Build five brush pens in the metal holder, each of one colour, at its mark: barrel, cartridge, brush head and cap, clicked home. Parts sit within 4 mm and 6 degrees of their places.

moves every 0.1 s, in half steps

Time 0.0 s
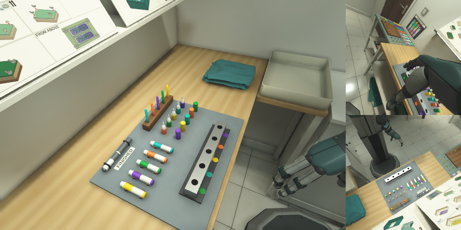C543 R562589295500600499400500491096t515488623i521606624m504606625e548459297

hold
B496500500
B486500500
B478500500
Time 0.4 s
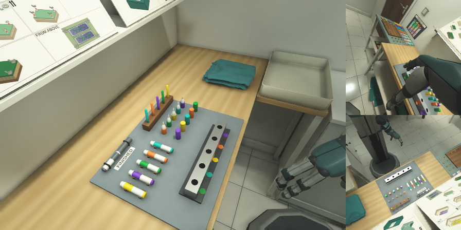C543 R564589293500600499400500491096t515488623i521606624m504606625e550459296

B479500500
hold
hold
hold
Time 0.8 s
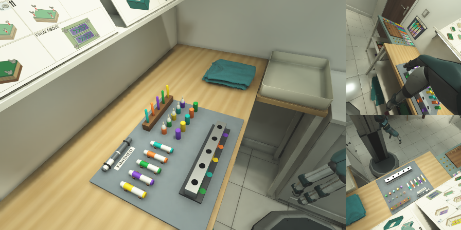C543 R568589291500600499400500491096t515488623i521606624m504606625e555459293

hold
hold
hold
hold
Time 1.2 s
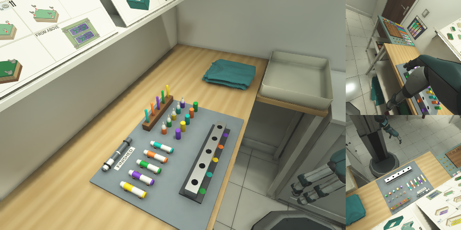C543 R568589291500600499400500491096t515488623i521606624m504606625e555459293

hold
Rm500497500
Ri498500500m500480498
Ri496500500m500453483
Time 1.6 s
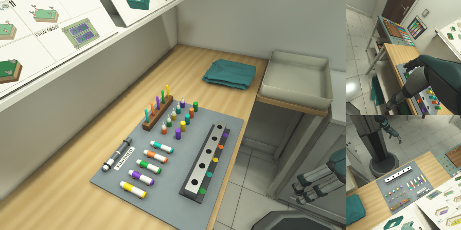C543 R568589291500600499400500491096t515488623i520606624m504593624e555459293

Ri495500500m502444459
Rm502460454
Ri498500500m502484467
hold
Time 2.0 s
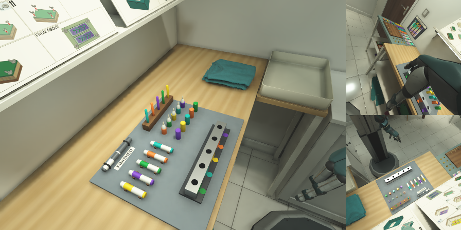C543 R568589291500600499400500491071t515488623i516604624m506544577e555459293

Rm500499495
hold
R483494508500504500500m500500499
R458486521498512499500
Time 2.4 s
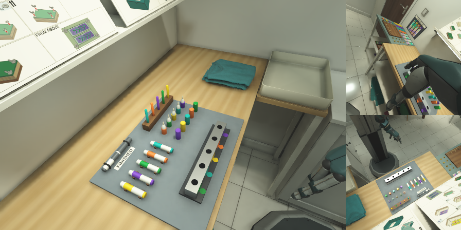C543 R566588292500600499400500493072t515488623i516605624m506543574e555458294

R427476536497518498500
R401466551496524500500
R386460560496526500500
R383458565496524502500
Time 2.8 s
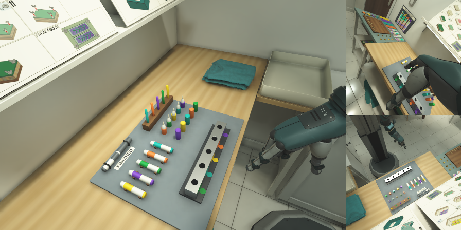C543 R545581302501600496401501511072t515488623i516605624m506544574e561443304

R381456567495524504500
R383454568495522504500
R383454568495520504500
R385454569497518505500
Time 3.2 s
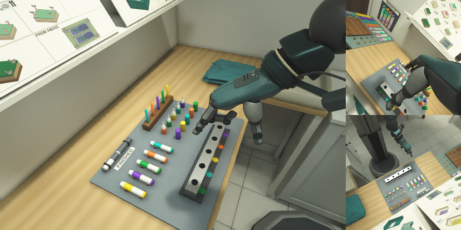C543 R520572315497600493403499526072t515488623i516605624m506544574e567434312

R385454569497518505500
R385454569495516504500
R384454566495516504500
R384454566495514504500
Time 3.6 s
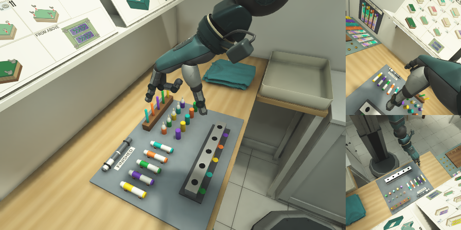C543 R495562329494599490407498538072t515488623i516605624m506544574e568434317

R395458561496512502500
R409464553496510500500
R432472540496508500500
R453480529497506501500
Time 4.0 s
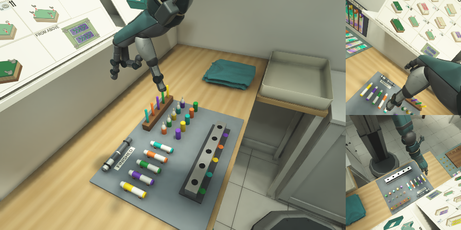C543 R477555339494599487410500544072t515488623i516605624m506544574e566438320

R475488517
hold
hold
R500500500500500500500
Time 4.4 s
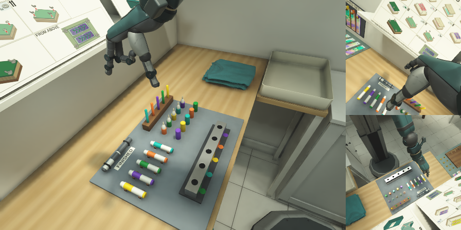C543 R475554340493599487411500545072t515488623i516605624m506544574e565440321

R500500500
hold
R500504500
R500510500e500510500
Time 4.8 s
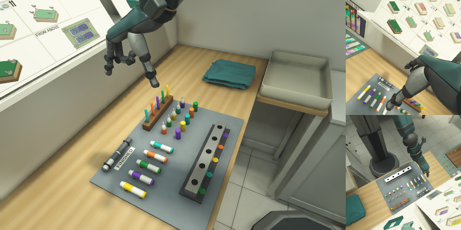C543 R475555340493599487411500545072t515488623i516605624m506544574e565440321

R500518500e500518500
R500526500e503526499
R500534500e501534498
R503544499e500542500
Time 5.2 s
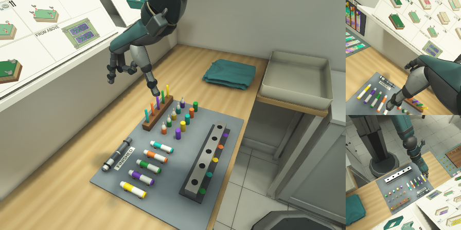C543 R475561340493599487411500545072t515488623i516605624m506544574e565445321

R500550500e497546501
R500552500e497548501
R500548500e497546501
R500540500e500540500
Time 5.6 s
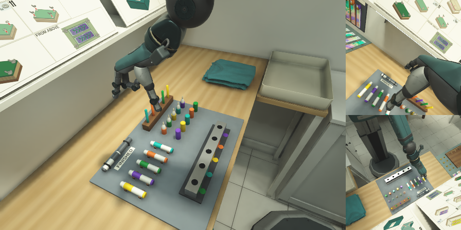C543 R475572340493599487411500545072t515488623i516605624m506544574e565455321

R500536500e500538500
R500536500e500538500
R502538501e500538500
R500538500e500538500
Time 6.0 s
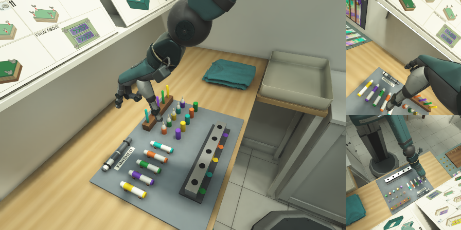C543 R475580340493599487411500545072t515488623i516605624m506544574e565463321

R500538500e500538500
R500538500e500538500
R500538500e500538500
R500538500e500538500
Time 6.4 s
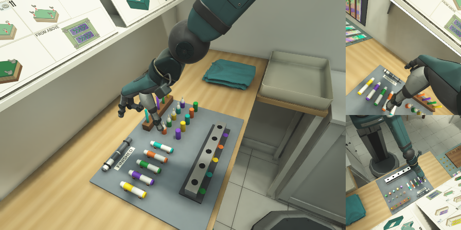C543 R475588340493599487411500545072t515488623i516605624m506544574e565472321

R500534500e503536499
R502538501e503540499
R502544501e500544500
R500544500e500544500
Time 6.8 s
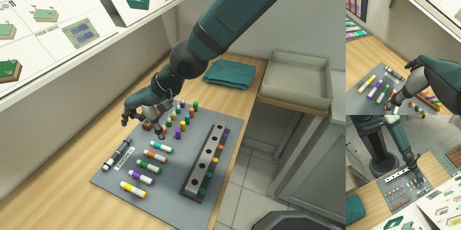C543 R475597340493599487411500545072t515488623i516605624m506544574e565480321

R500542500e500542500
R500542500e500542500
R500542500e500542500
R500542500e500542500
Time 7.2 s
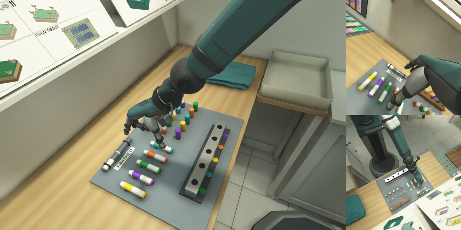C543 R475606340493599487411500545072t515488623i516605624m506544574e565489321

R500542500e500542500
R500540500e500540500
R500540500e500540500
R500538500e500540500
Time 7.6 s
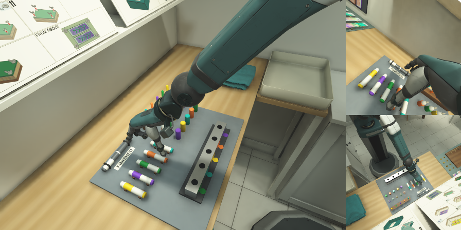C543 R475614340493599487411500545072t515488623i516605624m506544574e565498321

R500538500e500540500
R500538500e500540500
R502538501e500540500
R502534501e503536499
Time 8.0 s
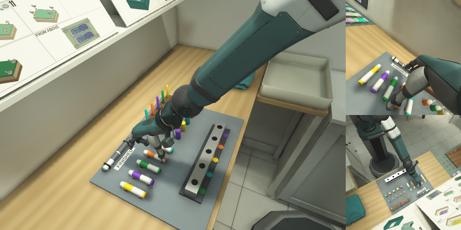C543 R475622340493599487411500545072t515488623i516605624m506544574e565506321

R500524500e504528498
R500514500e503518499
R500506500
hold
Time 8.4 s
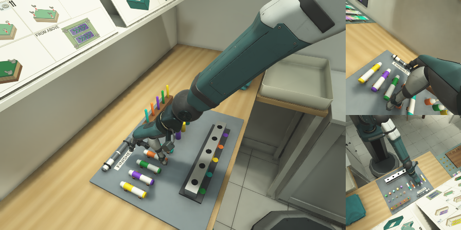C543 R475625340493599487411500545072t515488623i516605624m506544574e566510321

hold
R498522499
R498542499
R497554501
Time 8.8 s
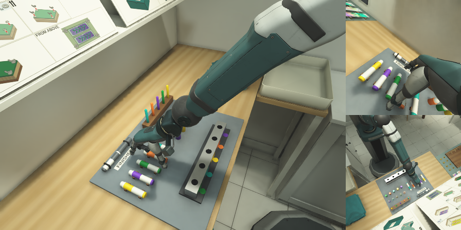C543 R475631340494599487411500545072t515488623i516605624m506544574e564513321

R497550501
R500542500
R500532500
R500518500
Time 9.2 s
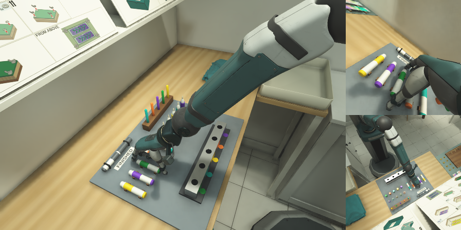C543 R475639340494599487411500545072t515488623i516605624m506544574e561520322

hold
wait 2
Rt500505501i499496501
hold
Rt500506501i500496501
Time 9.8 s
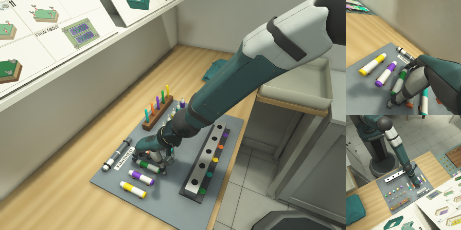C543 R475639340493599487411500545065t515492624i515602625m506544574e561520322

Rt500507501i500493501
Rt500506500
Rt500505500i500495500
Rt500502501i500498501
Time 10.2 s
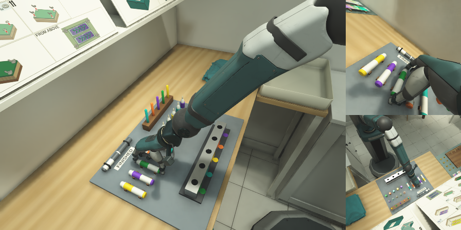C543 R475639340493599487411500545058t515497624i515597625m506544574e561520322

Rt500507502i500493502m500500498
Rt500513502i500487502m500500497
Rm500500497
R500496500t500513501m500500497
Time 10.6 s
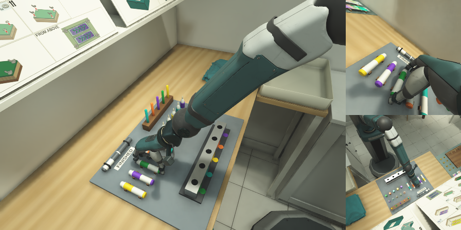C543 R475639340493599487411500545057t515497625i515595626m506544571e561520322

R503476499m500500497
R510456495m500500497
R538452481499500502500m500500497
R568460465
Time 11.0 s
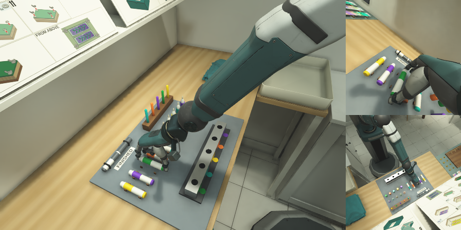C543 R480631337493599486411499545057t515497625i515595626m506544568e564513321

R586468455496500502500m500500497
R591476454
R591480454496500502500m500500497
R589482453
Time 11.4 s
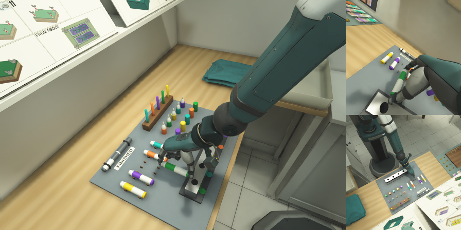C543 R499625328490598484411498545057t515497625i515595626m506544564e572499317

R577490457497500501500
R562504466496500500500m500501499
R535518479
R513524491
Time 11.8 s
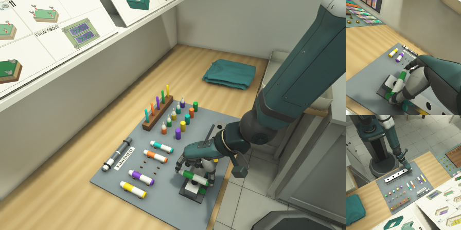C543 R510627322490598483411499545058t515497625i515595626m506545563e576495314

R501518498
hold
R500500500
hold
Rt500510501i500491501
Rt500503501i500497501
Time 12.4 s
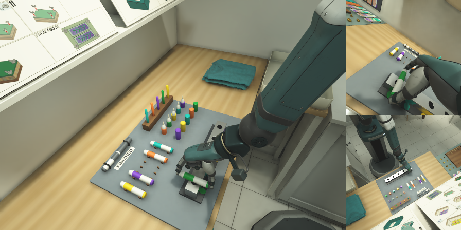C543 R510628322490598483411499545058t515497625i515595626m506545563e575496314

R500498500t500499500i500501500
R500496500t500497500i500503500
R500494500t500496499i500504499
R500484500t500492498i500508498m500499505
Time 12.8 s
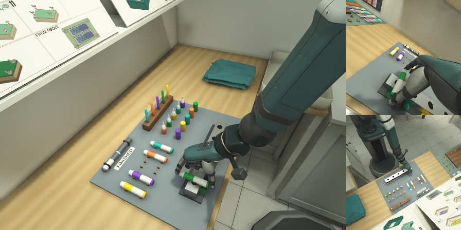C543 R510628322490598483411499545063t515494624i515599626m506545563e575496314

R500472500t500494498m500498507
R502470501t500496499m500498508
R500474500i501501500m500500506
R500484500m500501504
